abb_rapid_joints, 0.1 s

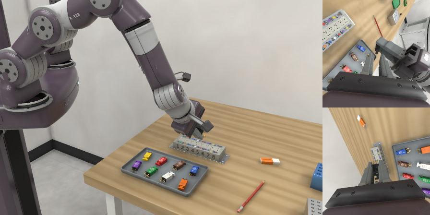R joints 17 47 5 103 90 36 127, 558 -205 149, 48 46 -74, -53 -52 -67, 18. L joints -33 32 39 76 124 20 98, 512 -173 169, 42 -60 -68, -7 -77 63, 20. Torso joints 749. Camera 377 -993 586, 7 91 -40, 100 -8 -1
T_ROB_R: MoveAbsJ [17.0,47.1,5.5,103.3,89.7,35.8,127.1], vmax, fine, tool0;
T_ROB_R: g_MoveTo 17.8;
T_ROB_L: MoveAbsJ [-32.6,31.5,38.5,76.4,124.5,19.5,98.3], vmax, fine, tool0;
T_ROB_L: g_MoveTo 20.0;
Set_torso [749.4];

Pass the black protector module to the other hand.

T_ROB_R: MoveAbsJ [17.0,47.0,5.5,103.4,89.7,35.8,127.1], vmax, fine, tool0;
T_ROB_R: g_MoveTo 0.1;
T_ROB_L: MoveAbsJ [-33.2,34.4,38.3,73.4,125.4,19.0,97.8], vmax, fine, tool0;
